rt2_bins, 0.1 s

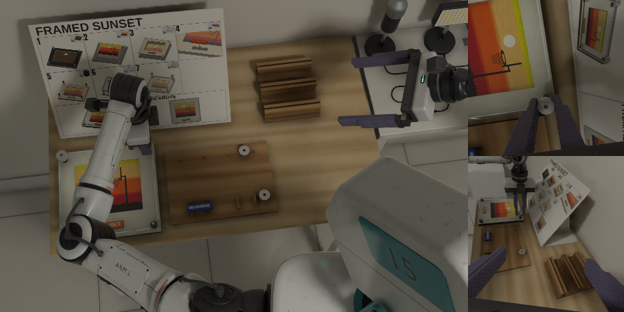R 530 -1 1066, 19 82 -54, 98 -22 0, 128. L 486 445 854, 0 0 -100, 99 17 0, 25. Base. Camera -64 210 2131, 38 2 -92, 5 -100 0

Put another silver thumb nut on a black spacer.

0 128 128 128 128 128 128 1 128 129 128 128 128 128 217 128 128 128
